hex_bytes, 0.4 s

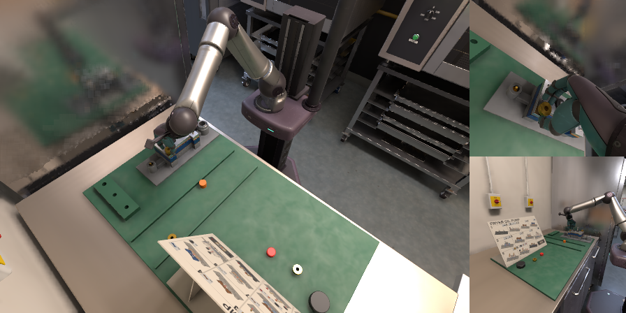R -221 702 566, 0 100 0, -71 0 70, 30, tips 13 24 124, 24 70 125, 5 68 125, -10 42 56, -22 42 52. Base. Camera 817, 2 79 61, 100 -2 0

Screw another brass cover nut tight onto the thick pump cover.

7F180E80F7FC7FF48598A80480D7FF7FF7E07FF8027F97FF8017F98307FF7EF835800800800
